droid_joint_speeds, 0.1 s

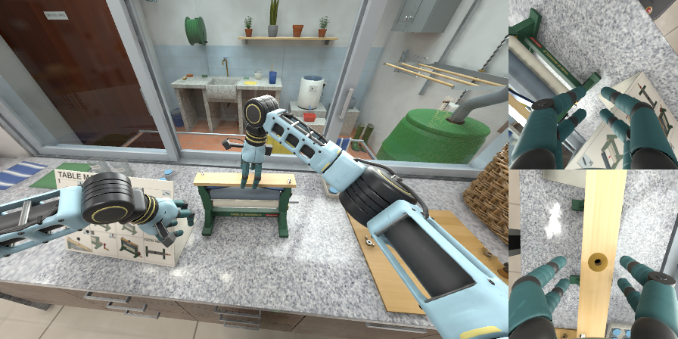R joints 82 5 -62 61 74 -101 49, 558 13 251, 2 16 -99, 100 5 3, 73, tips 19 -45 131, 19 44 131, -19 45 131, -19 -44 131. L joints 92 77 -93 138 76 -69 14, 411 203 203, 35 -20 -91, -57 73 -38, 19, tips 18 18 131, 19 -17 131, -19 -18 131, -19 18 131. Torso joints 841. Base. Camera 139 2 630, 76 -1 -65, -2 -100 0

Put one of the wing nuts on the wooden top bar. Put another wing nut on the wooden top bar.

[-0.20, 0.86, 0.13, 1.42, 0.12, -0.14, -0.72, 0.35, 0.000, 0.000, 0.000, 0.000, 0.000, 0.000, 0.000, 0.000, 0.000, 0.000, 0.000, 0.000, 0.00, 0.01, 0.00, 0.00, 0.00, 0.00, -0.01, 0.82, 0.000, 0.000, 0.000, 0.000, 0.000, 0.000, 0.000, 0.000, 0.000, 0.000, 0.000, 0.000, 0.000, 0.000, 0.000, 0.00]
